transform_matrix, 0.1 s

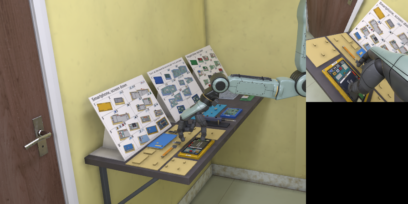R 493 237 52, -3 3 -100, 95 30 -2, 42, tips 19 14 149, 20 98 150, 8 53 90, -13 48 80. Base. Camera -142 1501 649, 52 -80 -29, -85 -52 -9
matrix: -0.303 0.953 -0.032 0.493 0.952 0.304 0.031 0.237 0.039 -0.021 -0.999 0.052; gripper: 0.042; thumb: 0.019 0.014 0.149; index: 0.020 0.098 0.150; middle: 0.008 0.053 0.090; ring: -0.013 0.048 0.080
base: 0.000 0.000 0.000

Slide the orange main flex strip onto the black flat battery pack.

matrix: -0.448 0.893 -0.028 0.502 0.893 0.449 0.029 0.248 0.038 -0.012 -0.999 0.053; gripper: 0.053; thumb: 0.019 0.007 0.149; index: 0.020 0.105 0.150; middle: 0.008 0.052 0.090
